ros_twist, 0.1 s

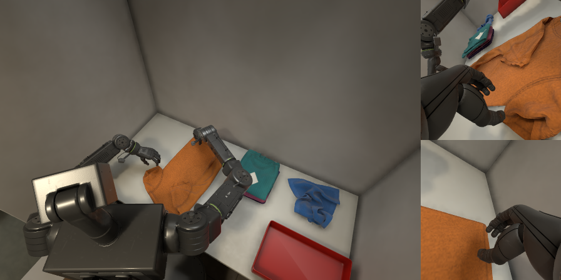R 661 -194 86, 6 3 -100, 90 43 7, 31, tips 12 17 105, 18 61 105, 3 61 105, -11 61 102, -24 63 92. L 509 39 89, 0 -12 -99, 8 99 -12, 38, tips 13 -14 104, 18 -65 105, 3 -65 105, -11 -65 102, -24 -66 92. Base. Camera -119 -267 1069, 62 0 -78, -1 -100 -1

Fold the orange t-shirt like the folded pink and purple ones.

right_twist: {linear: {x: 0.073, y: 0.061, z: -0.041}, angular: {x: -0.02, y: 0.04, z: 0.10}}
right_gripper: {position: 0.031}
right_thumb: {thumb_x: 0.000, thumb_y: 0.000, thumb_z: 0.000}
right_index: {index_x: 0.000, index_y: 0.000, index_z: 0.000}
right_middle: {middle_x: 0.000, middle_y: 0.000, middle_z: 0.000}
right_ring: {ring_x: 0.000, ring_y: 0.000, ring_z: 0.000}
right_little: {little_x: 0.000, little_y: 0.000, little_z: 0.000}
left_twist: {linear: {x: -0.033, y: 0.048, z: -0.032}, angular: {x: -0.07, y: 0.03, z: -0.07}}
left_gripper: {position: 0.038}
left_thumb: {thumb_x: 0.000, thumb_y: 0.000, thumb_z: 0.000}
left_index: {index_x: 0.000, index_y: 0.000, index_z: 0.000}
left_middle: {middle_x: 0.000, middle_y: 0.000, middle_z: 0.000}
left_ring: {ring_x: 0.000, ring_y: 0.000, ring_z: 0.000}
left_little: {little_x: 0.000, little_y: 0.000, little_z: 0.000}
cmd_vel: {linear: {x: 0.000, y: 0.000}, angular: {z: 0.00}}
